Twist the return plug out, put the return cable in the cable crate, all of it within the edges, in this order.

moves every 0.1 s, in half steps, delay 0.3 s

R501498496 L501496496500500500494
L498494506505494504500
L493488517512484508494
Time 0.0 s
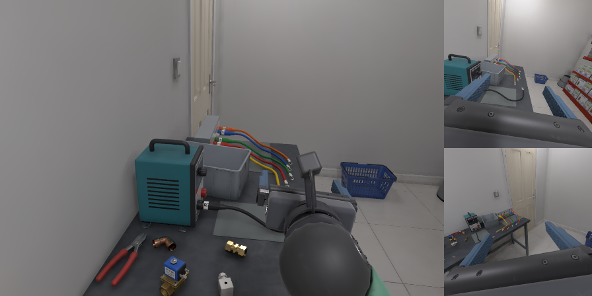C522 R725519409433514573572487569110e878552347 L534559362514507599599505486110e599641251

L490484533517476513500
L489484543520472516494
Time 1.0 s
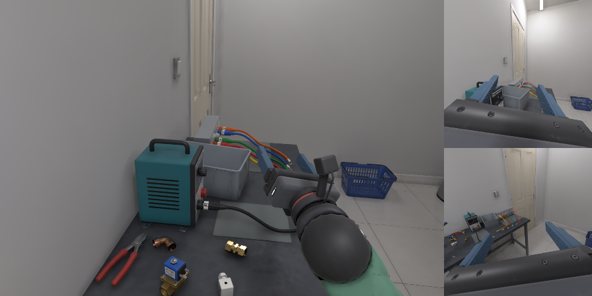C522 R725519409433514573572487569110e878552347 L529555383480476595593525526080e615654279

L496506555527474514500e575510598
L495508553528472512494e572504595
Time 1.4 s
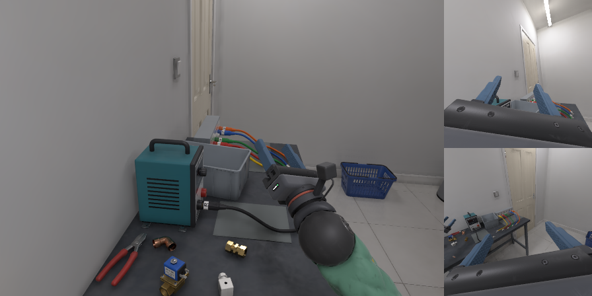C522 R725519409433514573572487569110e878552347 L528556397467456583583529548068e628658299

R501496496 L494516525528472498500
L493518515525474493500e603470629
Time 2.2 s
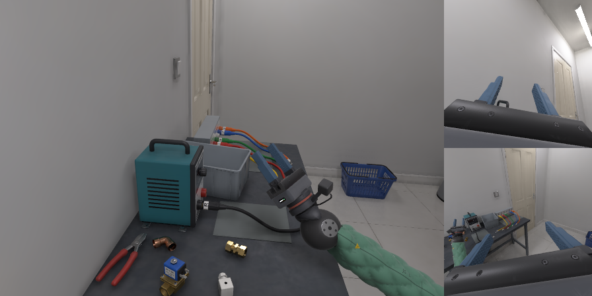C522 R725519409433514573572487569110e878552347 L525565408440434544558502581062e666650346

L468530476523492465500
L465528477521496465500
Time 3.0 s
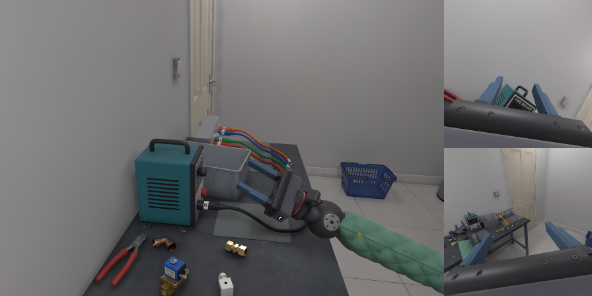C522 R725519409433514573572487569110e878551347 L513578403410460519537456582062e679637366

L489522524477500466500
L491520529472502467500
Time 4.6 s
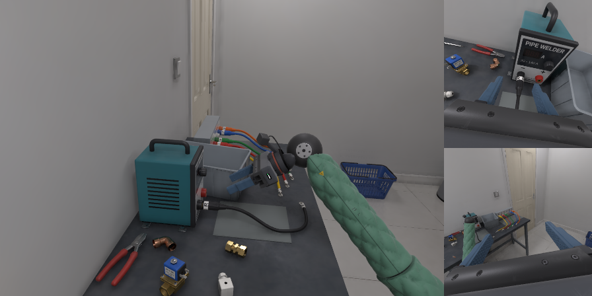C522 R725519409433514573572487569110e878552347 L507598426416553509512502599062e631643356

L509512511475496478500
L505504504485498487500
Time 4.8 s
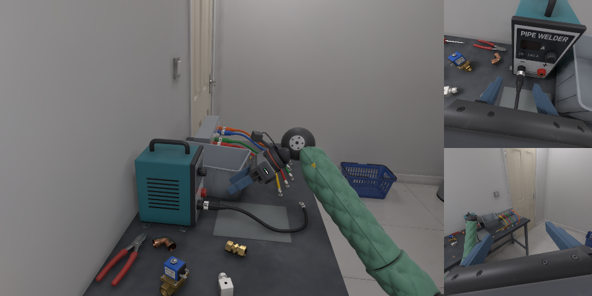C522 R725519409433514573572487569110e878552347 L508602429423563499511515598062e624641357

L502498499
hold
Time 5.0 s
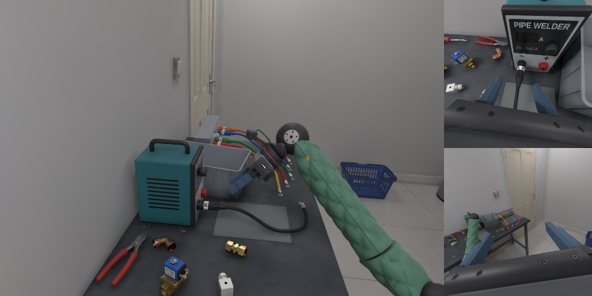C522 R725519409433514573572487569110e878552347 L509604431427568493511522597062e622638362

hold
hold
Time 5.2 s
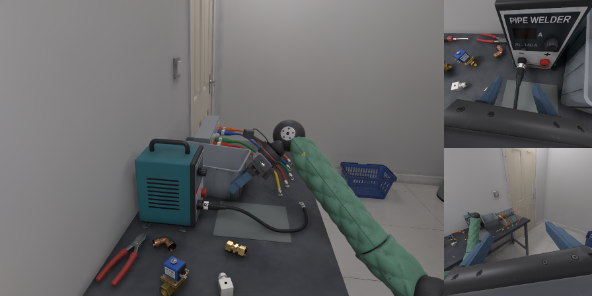C522 R725519410433514573572487569110e878552347 L509605432431571488511528595062e620636365

hold
L502494499
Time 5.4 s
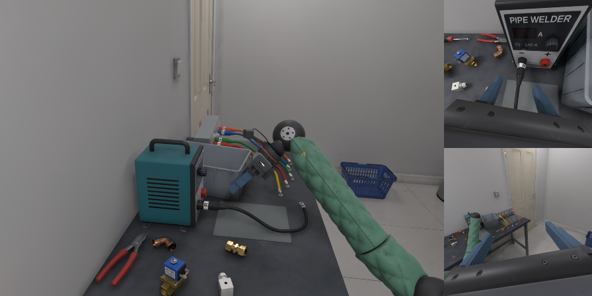C522 R725519409433514573572487569110e878551347 L509605431431571487512528595062e620636364

hold
hold
hold
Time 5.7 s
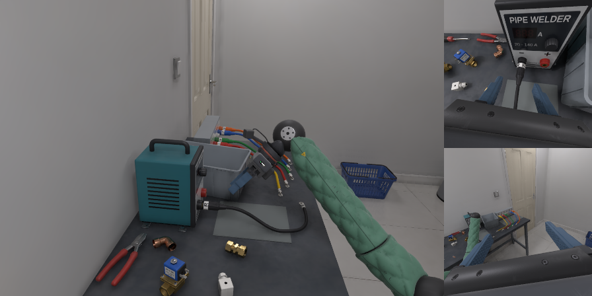C522 R725519409433514573572487569110e878552347 L509605432431571488512528595062e620636365

Le509496511
Le531490530
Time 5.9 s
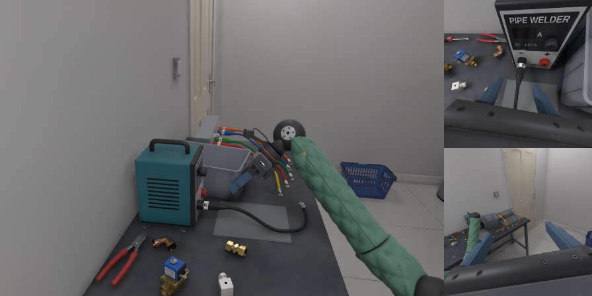C522 R725519409433514573572487569110e878552347 L509604432431571488512528595062e620636365

Le551482547
Le559476553
Le561474554
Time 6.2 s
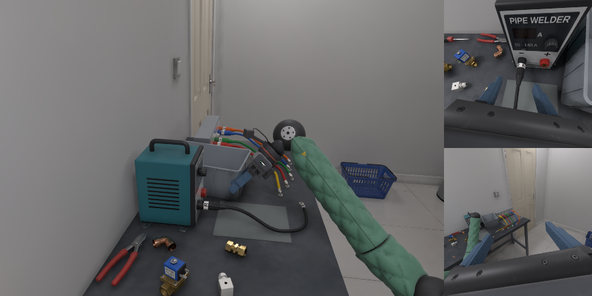C522 R725519409433514573572487569110e878552347 L509604432431571488512528595062e621635365

Le557472553
Le547474545
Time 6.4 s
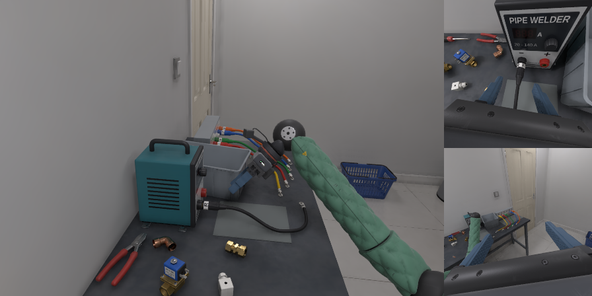C522 R725519409433514573572487569110e878552347 L509604432431571488512528595062e626634369

hold
hold
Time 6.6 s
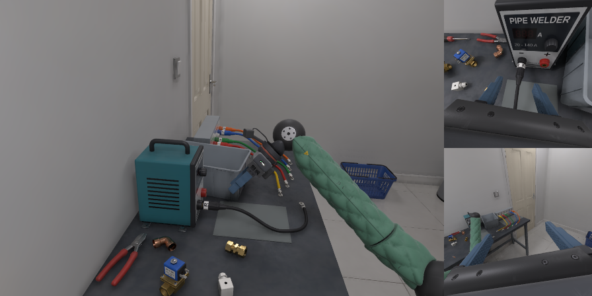C522 R725519409433514573572487569110e878552347 L509604432431571488512528595062e632632375

hold
L501496496
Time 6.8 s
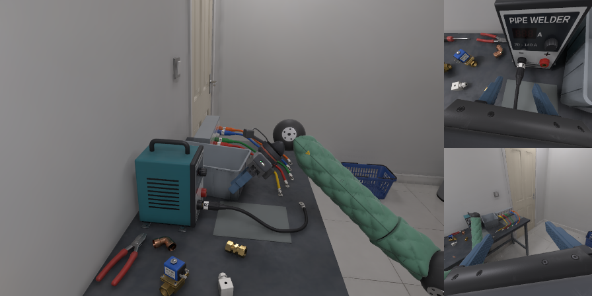C522 R725519409433514573572487569110e878552347 L509604432431572488512528595062e637629379

hold
hold
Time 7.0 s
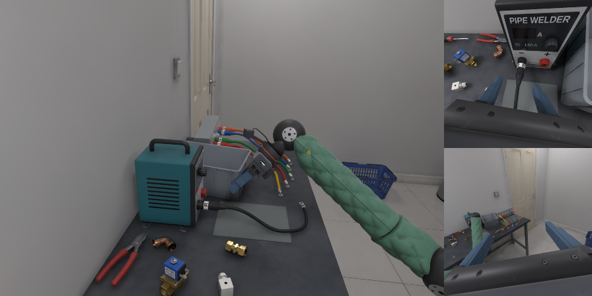C522 R725519409433514573572487569110e878552347 L509604432431571488512528595062e638629380

L494504498494500500500e479506487
L484516497485500502500e452516467
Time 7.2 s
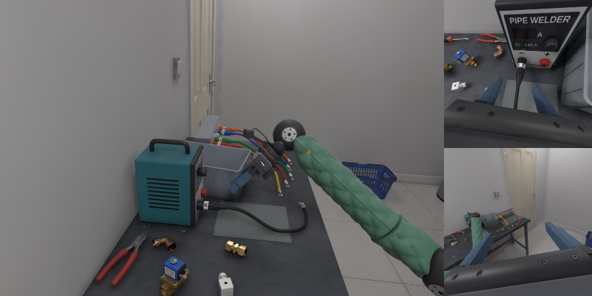C522 R725519409433514573572487569110e878551347 L509604432431571488512528595062e638629380

L468532497476500503500e439518461
L459544496468500503500
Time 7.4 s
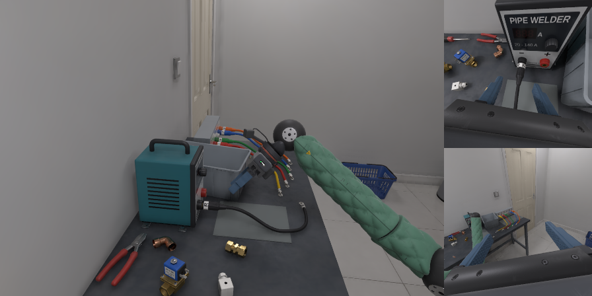C522 R725519409433514573572487569110e878551347 L509604432431571488512528595062e638629380

L456546495468500503500
L456546493470500503500
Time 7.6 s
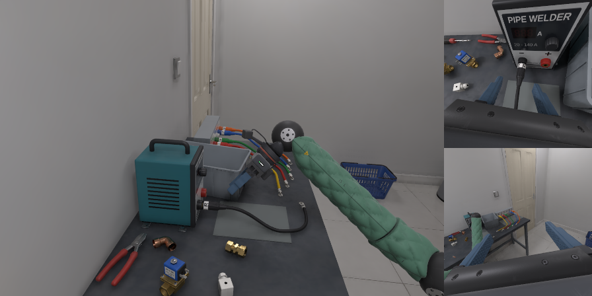C522 R725519409433514573572487569110e878551347 L508606432430570484511533594062e633630376

L459540490479500502500
L462532487489500501500
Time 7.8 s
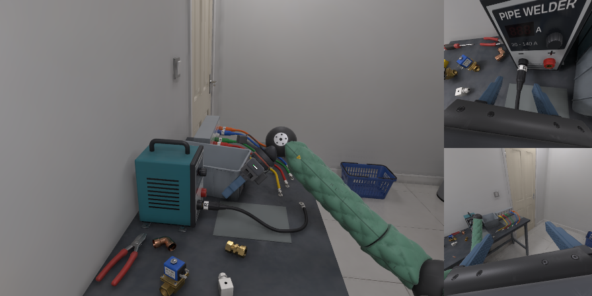C522 R725519409433514573572487569110e878552347 L503611432430567477511543590062e628632373

L469524484
L477518487
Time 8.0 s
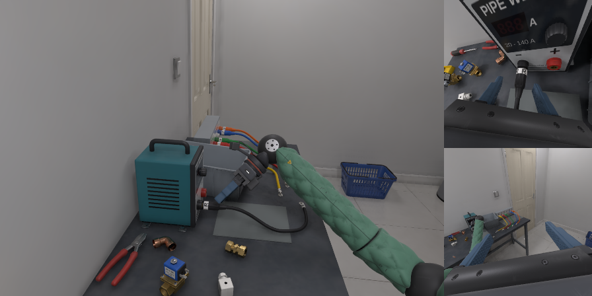C522 R724519409433514573572487569110e878551347 L499616431429563469510553584062e623632371

L490506491500500500500
L497498495
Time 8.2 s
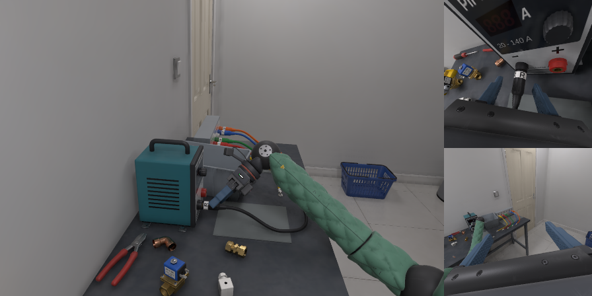C522 R725519409433514573572487569110e878551347 L495620430429562466510557582062e619632369

hold
L501496498500500500460
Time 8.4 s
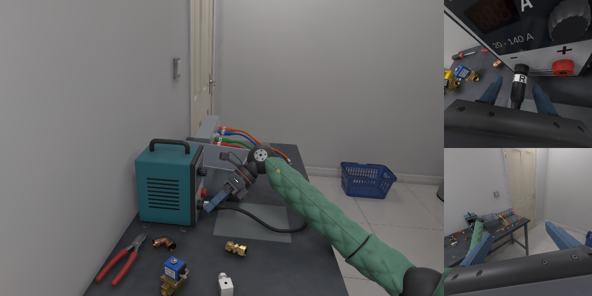C522 R725519409433514573572487569110e878551347 L492622429429561466510557582062e618633368

L501496498500500500460
L501496496500500500460
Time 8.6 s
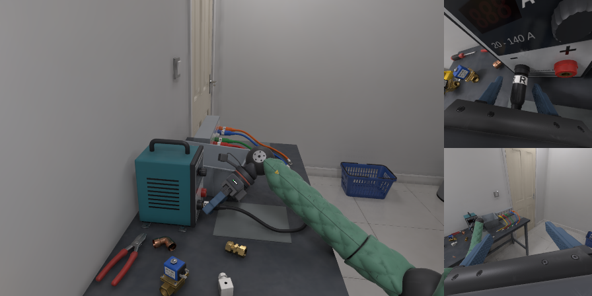C522 R725519409433514573572487569110e878551347 L491623428429561465510557581062e617633368

L503496497502500501460
L502496499502500501461
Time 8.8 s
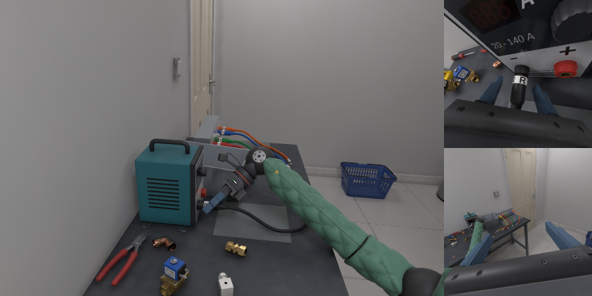C522 R725519409433514573572487569110e878552347 L491623429429561465510557581062e617632368

hold
hold
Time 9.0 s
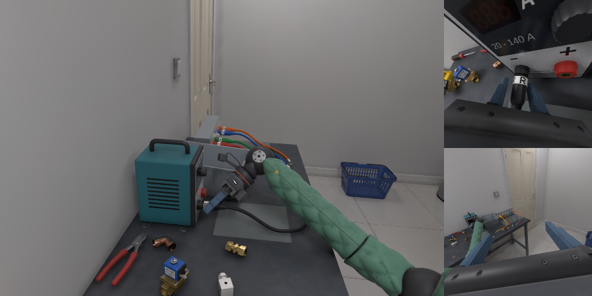C522 R725519409433514573572487569110e878551347 L491623428429561465510557581029e617632368

hold
L502498501528500498500
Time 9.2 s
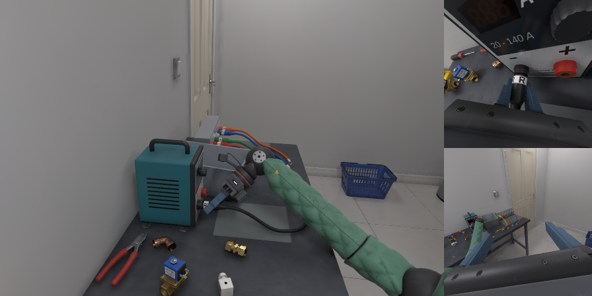C522 R725519409433514573572487569110e878551347 L491623429429561466510557582024e618633368

L504500507561500493500e547498525
L505502512593500488500
L507500517613500486500e580494534
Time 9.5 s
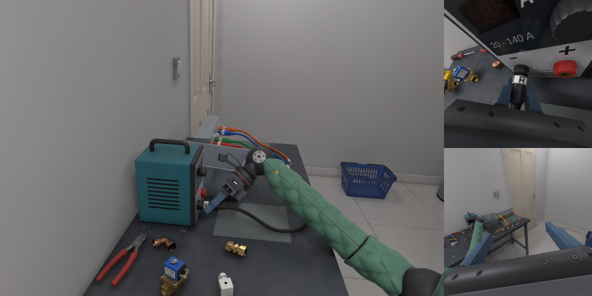C522 R725519409433514573572487569110e878551347 L491623429429562466510556582024e617633368

L507496519619500486500e579494530
L507492517619500486500e571500519
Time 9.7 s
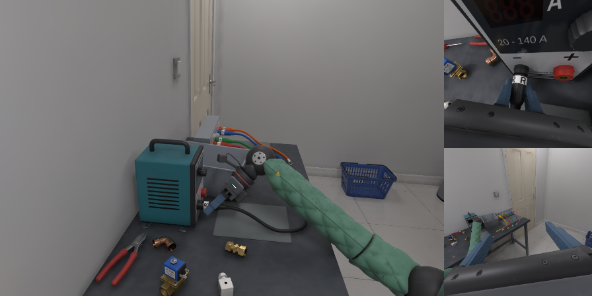C522 R725519409433514573572487569110e878551347 L491624430431570483511533594025e621633369

L505488512603500489500e537526475
L505488506583498489500e506546433
